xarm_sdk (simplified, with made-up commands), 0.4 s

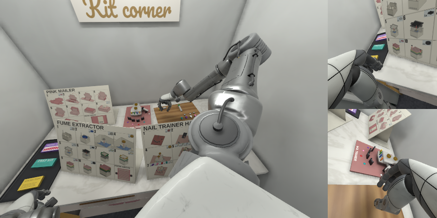R 472 -563 114, 0 0 -100, 95 32 0, 27, tips 15 29 134, 26 73 136, 7 73 135, -11 43 71. L 468 134 133, 0 0 -100, -100 0 0, 104, tips 9 10 133, 25 -112 135, 6 -113 135, -11 -113 131. Base. Head -53 41. Camera 105 -70 662, 45 -60 -66, -80 -61 0
right.set_servo_cartesian([471.6, -563.1, 113.7, 179.9, 0.0, 108.4])
right.set_gripper_position(225)
right.move_thumb(15.0, 29.1, 134.1)
right.move_index(25.9, 72.9, 135.6)
right.move_middle(6.8, 72.7, 135.2)
right.move_ring(-10.6, 43.2, 71.4)
left.set_servo_cartesian([468.5, 134.1, 132.7, 179.9, 0.1, -90.0])
left.set_gripper_position(850)
left.move_thumb(8.8, 9.9, 133.1)
left.move_index(24.9, -112.5, 134.8)
left.move_middle(6.5, -112.6, 135.3)
left.move_ring(-11.4, -113.3, 131.3)
base.move(0.0, 0.0, 0.0)
head.move(-52.7, 41.3)

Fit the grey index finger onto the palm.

right.set_servo_cartesian([440.6, -569.9, 114.3, 179.8, 0.2, 125.9])
right.set_gripper_position(222)
right.move_thumb(14.5, 29.1, 134.1)
right.move_index(25.9, 72.4, 134.8)
right.move_middle(6.8, 72.2, 135.2)
right.move_ring(-10.7, 43.2, 70.8)
left.set_servo_cartesian([468.5, 133.9, 132.6, 179.8, 0.1, -90.0])
head.move(-52.5, 41.3)
